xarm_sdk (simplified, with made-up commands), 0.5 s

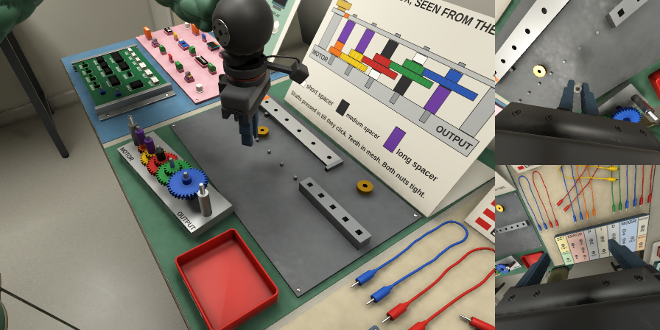R 659 -479 283, 0 0 -100, 0 -100 0, 110. L 665 7 69, 1 0 -100, -78 -62 -1, 14. Camera 421 -437 485, 34 63 -70, 86 -51 -4
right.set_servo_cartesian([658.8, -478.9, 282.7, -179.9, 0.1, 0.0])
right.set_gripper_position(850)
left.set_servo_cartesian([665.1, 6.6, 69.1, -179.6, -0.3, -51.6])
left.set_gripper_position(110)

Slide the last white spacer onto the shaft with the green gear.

right.set_servo_cartesian([659.2, -479.1, 282.4, -179.9, 0.1, 0.0])
left.set_servo_cartesian([556.7, 15.8, 99.8, -180.2, 0.0, -72.6])
left.set_gripper_position(2)
